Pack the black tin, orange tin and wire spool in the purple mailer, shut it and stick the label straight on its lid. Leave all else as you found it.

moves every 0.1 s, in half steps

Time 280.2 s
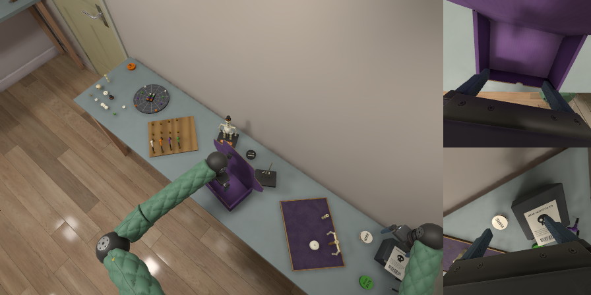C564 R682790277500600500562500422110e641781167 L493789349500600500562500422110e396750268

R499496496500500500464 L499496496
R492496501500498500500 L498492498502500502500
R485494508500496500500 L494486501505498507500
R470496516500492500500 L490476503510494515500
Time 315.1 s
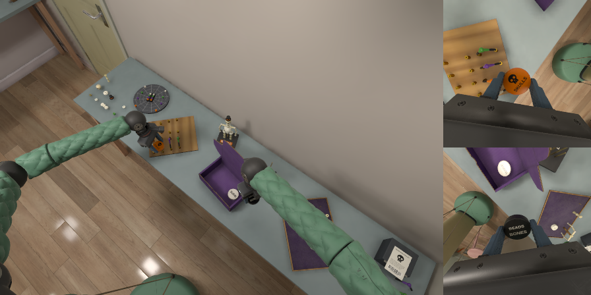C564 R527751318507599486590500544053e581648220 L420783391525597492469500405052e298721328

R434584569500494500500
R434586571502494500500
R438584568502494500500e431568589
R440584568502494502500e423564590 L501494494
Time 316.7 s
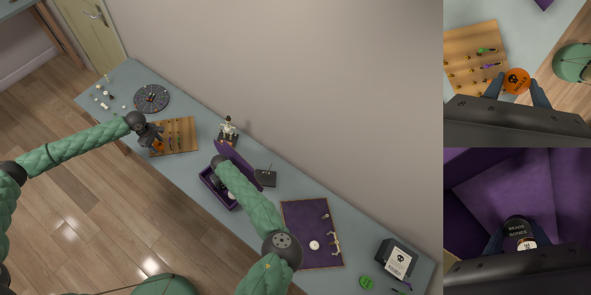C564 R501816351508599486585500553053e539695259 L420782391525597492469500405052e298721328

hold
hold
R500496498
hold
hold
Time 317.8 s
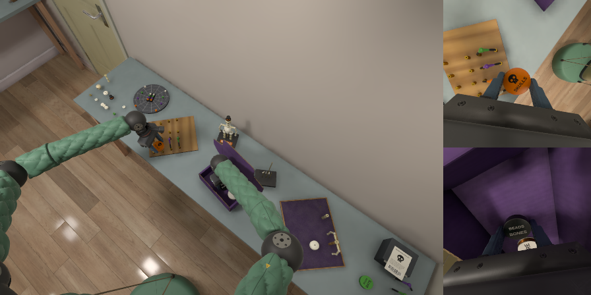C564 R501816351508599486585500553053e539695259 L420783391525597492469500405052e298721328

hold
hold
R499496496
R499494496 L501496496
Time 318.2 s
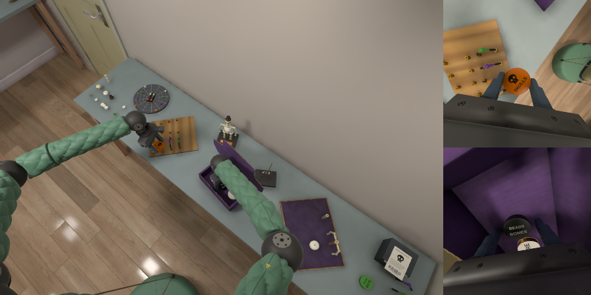C564 R501816351508599486585500553074e539694259 L420783391525597492469500405052e298721328

R501484496 L515498492500502500500
R504470498 L532500484500504500500
R504446498 L555502475500508500500
R501424494e516462502 L578504466500512500500
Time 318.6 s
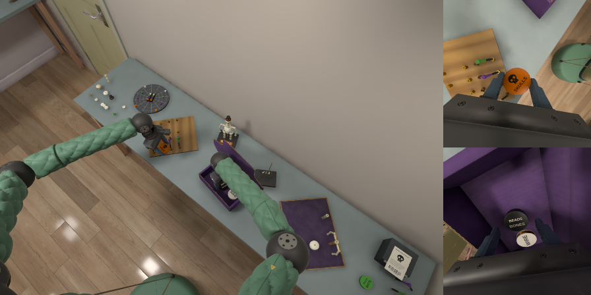C564 R501807351508599487585500553074e542691258 L429784388525596491465500406052e303724329

R507406489504500501500e531450494 L601506457502514500500
R516402482507498505500e544450480 L611506452502516500500
R530410466511496511500e564456452 L617506449500516500500
R544422450518496514500e580466427 L621506449500516500500
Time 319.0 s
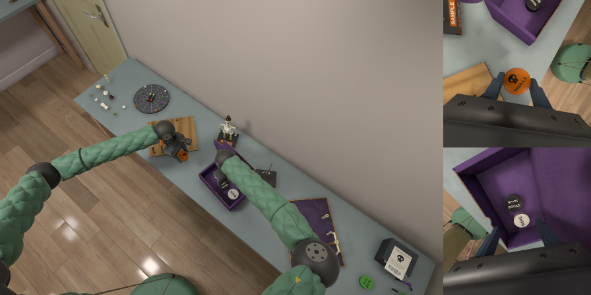C564 R505790348505600492584500555074e556678251 L450786379523597488455500411052e322733332

R556442436522494517500e588482400 L617506451500516500500
R565452427525494521500e590494380 L615508451500516500500
R571456421529494523500e589498360 L613514452500516500500
R571458423529492525500e578502353 L603522457502516500500
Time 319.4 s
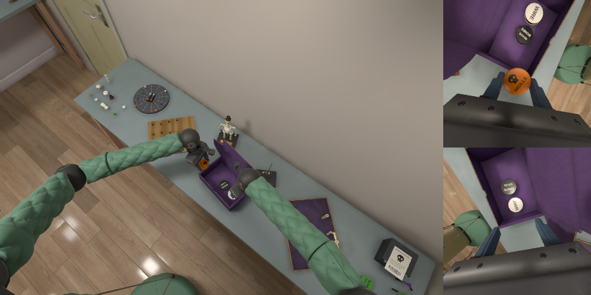C564 R520777331488598514581501559074e577673223 L479789368521597485443500417052e345740333

R572458428529492525500e564510353 L584540465502512500500
R571462443529492525500e547514365 L559560474500508500500
R573466473531492524500e529522392 L530580484
R575472501531494524500 L513588492500502498500
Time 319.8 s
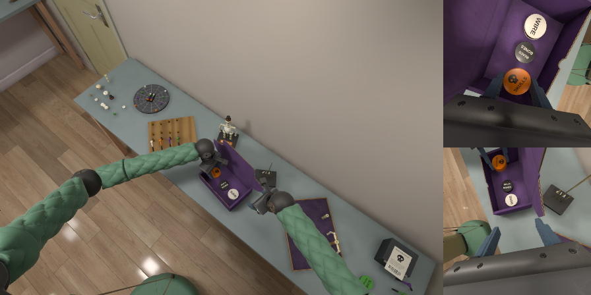C564 R537770321469589535577501564074e588674192 L490804363520597484439499421052e359745330

R566482524527494523500 L502578498
R555488535525494519500 L496558501502500500500
R535492534518496512500 L496532502
R521496522511498507500 L498514500
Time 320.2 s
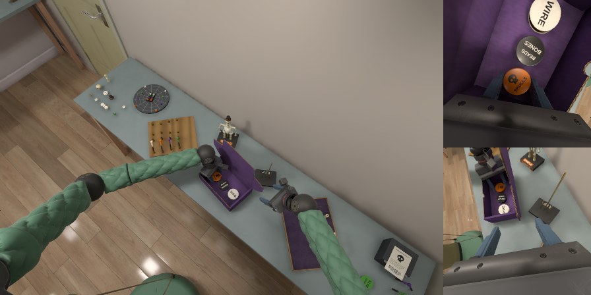C564 R548768328458578547574500567074e588682183 L491816363520597484439500421052e361748326

R507494509
hold
hold
R498498500500500500500
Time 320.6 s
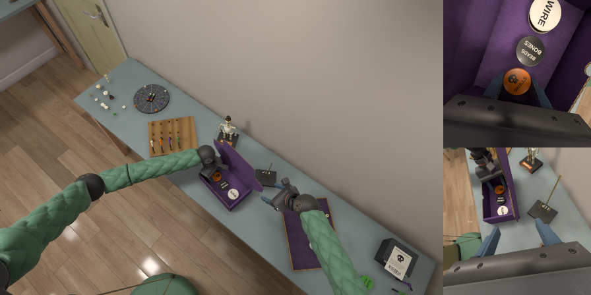C564 R549768328457577548574500567074e588684183 L491816362520597484439500421052e361748326

R498498500
hold
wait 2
R494496501
R492496501e496502519
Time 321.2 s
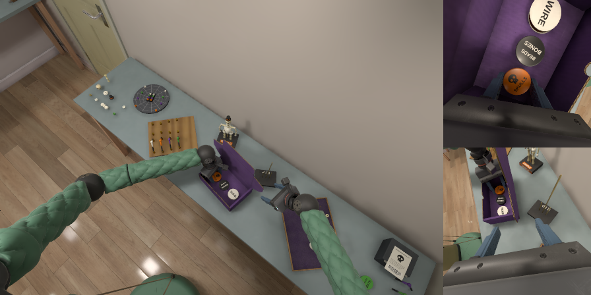C564 R548768329457577548574500567074e588684183 L491816362520597484439500421052e361748326

hold
hold
hold
L496500501500500500522
hold
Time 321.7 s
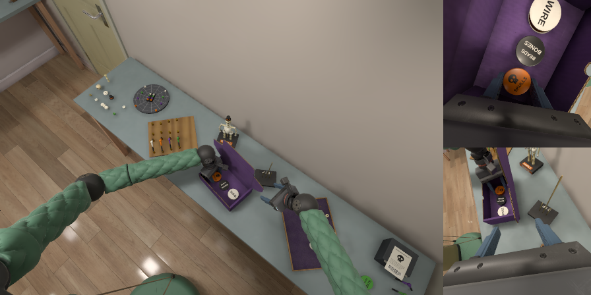C564 R548768329457577548574500567074e588683184 L491816363520597484439500421052e361748326

hold
hold
L498496498
hold
L498492498
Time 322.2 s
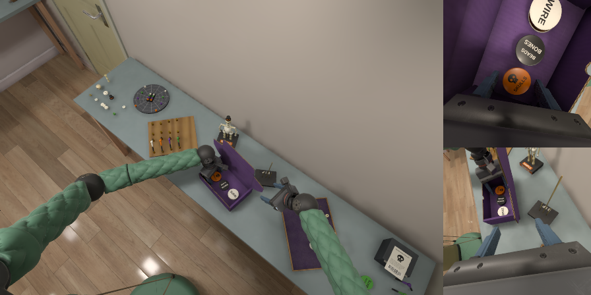C564 R548768329457577548574500567074e588683184 L490816363520597484439500421074e361748326

L498478500
L498458500
L500432500
L498410500
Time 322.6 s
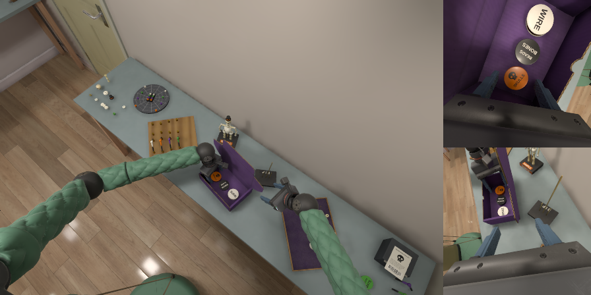C564 R548768329457577548574500567074e588683184 L491808363520597484439500421074e360746328

L491394507500502500500
L480384519500504500500
L472388530500506502500
L461394543500508502500
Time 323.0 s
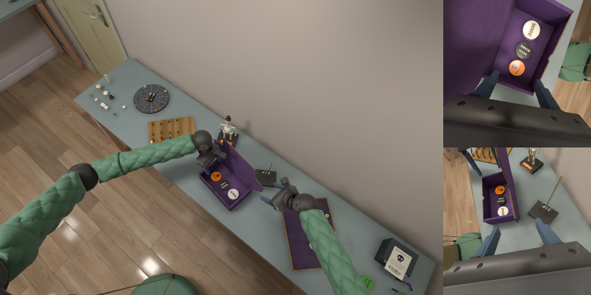C564 R548768329457577548574500567074e588683184 L487784367519597485437500423074e356739335

L456402554502512502500
L464412563502514502500
L485428570502512504500
L511450571502510504500
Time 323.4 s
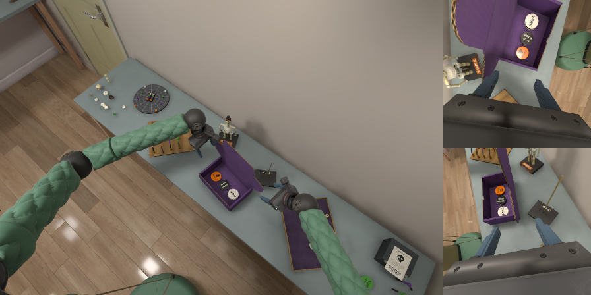C564 R548768329457577548574500567074e588683183 L481767378517597484431500428074e354729344

L532470564502508502500
L539482554500506502500
L533490538500504502500
L521494520502504500500
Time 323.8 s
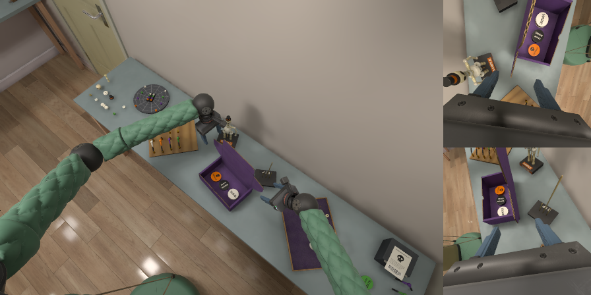C564 R548768329457577547574500567074e588683184 L487762392514598484427499432074e366723348

hold
L498496500
hold
hold
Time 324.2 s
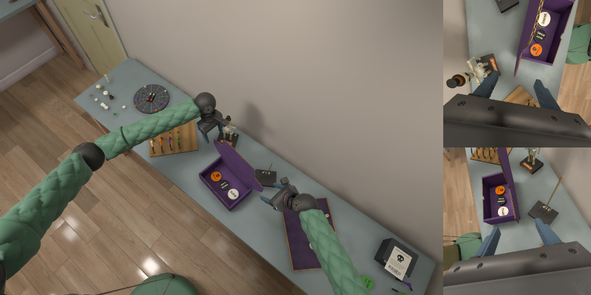C564 R548768329457577548574500567074e588683183 L489762394514598484426500433074e367723348

hold
hold
L500498500
hold
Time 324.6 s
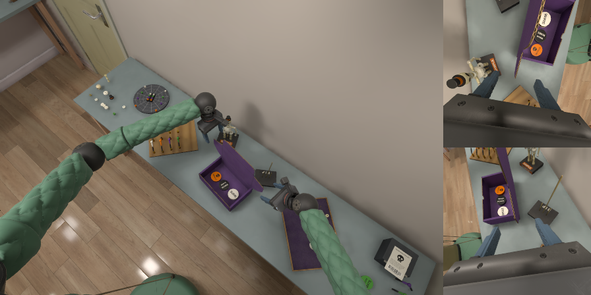C564 R548768329457577547574500567074e588683183 L489762394514598484426500433074e367723348

hold
R489512505500500500460 L501510496500500500460
R480530515500502500460 L505528493500500500460
R471546526500502500460 L509546491500502500460
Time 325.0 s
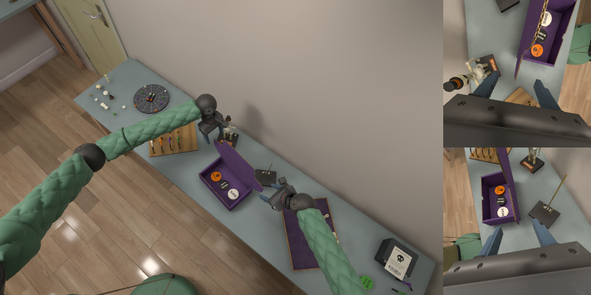C564 R546771330457577548574500567053e587685186 L490765393514598484426500433066e368724348

R468554532500502500475 L509552491500502500462
R471544526e476532551 L507542491
R482526514500502498500e483520538 L501524494
R493506505e489512524 L499508494
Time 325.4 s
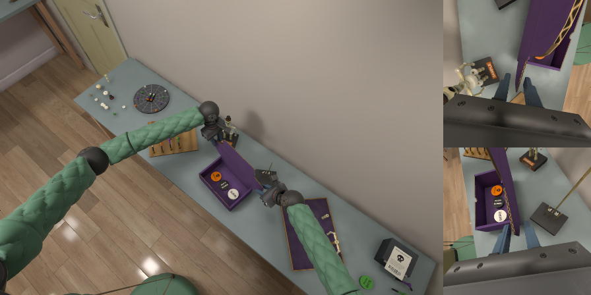C564 R541781336457577548575500566028e584690193 L492775392514598484425500434028e369727345

hold
hold
hold
hold
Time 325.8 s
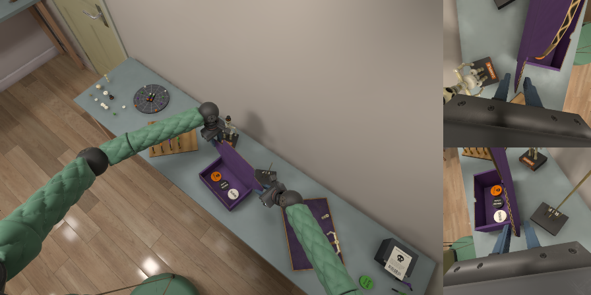C564 R540781336458577548575500566028e583690194 L492775392514598484425500434028e369727345

R498498500
hold
hold
hold
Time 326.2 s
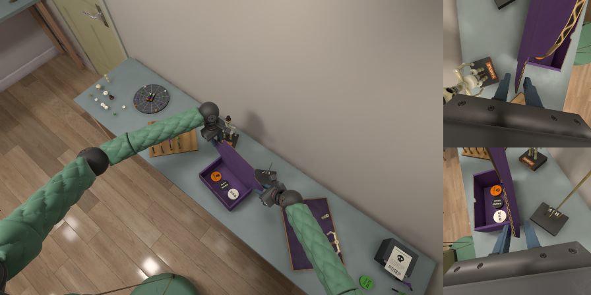C564 R540782337458577548575500566028e583690194 L492775392514598484425500434028e369727345

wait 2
R499496496 L498496496
hold
L498496498
hold
R500498498
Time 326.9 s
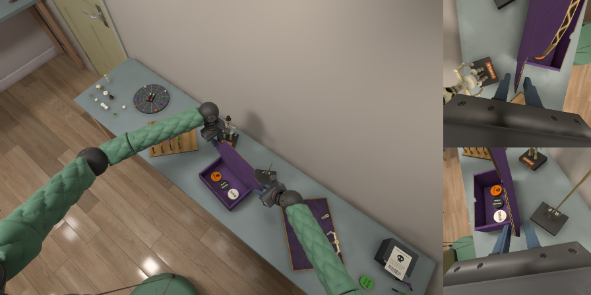C564 R540781336458577548575500566028e584690194 L492775392514598484425500434028e369727345

R500498498500500500472 L498496498500500500472
hold
hold
hold
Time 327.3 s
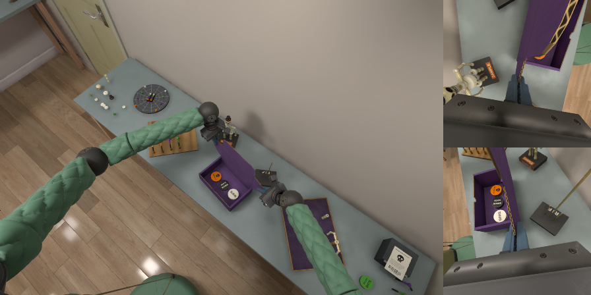C564 R541782336458577548575500566002e583690194 L492775392514598484425500434002e369727345

hold
R498496496502506500500 L498498496500496500500
R495496495502512500500 L495498495500488500500
R493496493500520500500 L493498491500478500500
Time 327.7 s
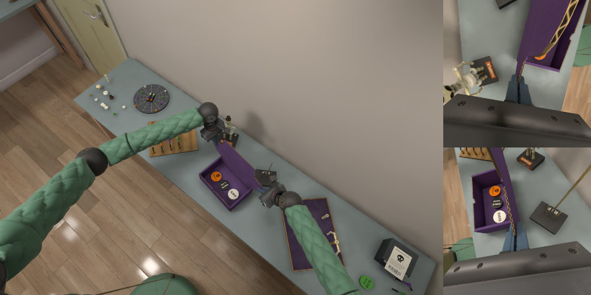C564 R540782336460577550578500563002e584689193 L492775391515598485428500431002e368728345

R489496491500528500500 L493498491500472500500
R487496492500532500500 L491498489500468500500
R485496492500534500500 L490498487500464500500
R483498492500536500500 L490498487500464502500
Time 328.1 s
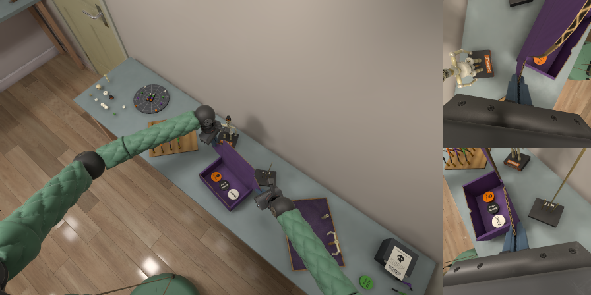C564 R539781335470577557589500546002e586685192 L490775390518598488443500418002e364731342

R483498492500538500500e490532499 L492498487500464502500
R483498492500538500500e485550494 L494498487500464502500
R483498494500536500500e481560492 L496498484500464500500
R483500496500536500500e477560497 L496498484500464500500
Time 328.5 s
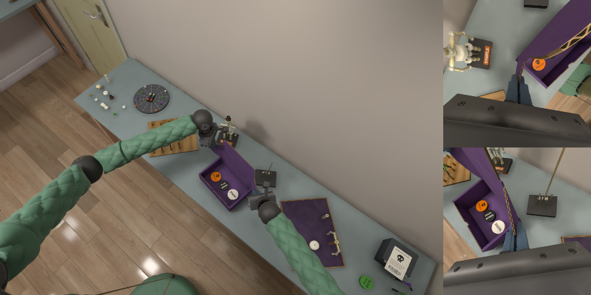C564 R536781334487577563598500520002e584694188 L489775387520598493467500406002e362735339

R484498498500536500500 L496498486500464500500
R484498500500536500500 L498498486500464500500
R484500500500536500500 L498498484500464500500
R484500500500536500500 L498498484500464500500
